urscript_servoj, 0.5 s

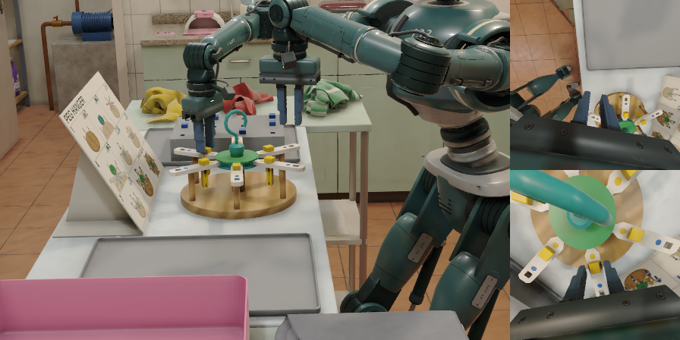R joints 97 40 -103 86 -83 82 92, 523 -217 119, -1 2 -100, 74 67 1, 32. L joints 102 34 -82 99 -77 102 -58, 442 120 257, 0 -1 -100, 81 -58 0, 19. Torso joints 384. Base. Camera 1038 1613 697, -31 -89 -32, -94 34 -3
servoj([1.6932, 0.7062, -1.7904, 1.4979, -1.4468, 1.4263, 1.6110]) # right
rq_move(181) # right
servoj([1.7772, 0.5873, -1.4355, 1.7300, -1.3487, 1.7794, -1.0151]) # left
rq_move(212) # left
set_torso([0.384])
set_base([0.000, 0.000, 0.0000])

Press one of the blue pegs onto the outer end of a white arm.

servoj([1.7743, 0.8735, -1.8197, 1.6485, -1.4295, 1.4650, 1.8027]) # right
servoj([1.6589, 0.4934, -1.4314, 1.5486, -1.2472, 1.6131, -0.5778]) # left
rq_move(255) # left
set_base([0.000, 0.000, -0.0003])
